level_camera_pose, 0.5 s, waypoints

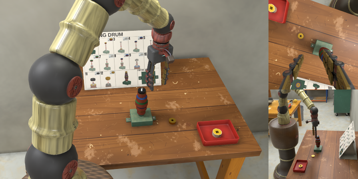R 105 747 948, -1 100 0, -90 -1 -44, 56. Camera 1783, 1 64 77, 100 -1 0
R526687487499600500410499456056

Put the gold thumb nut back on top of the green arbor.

R544703484500600500432500427056
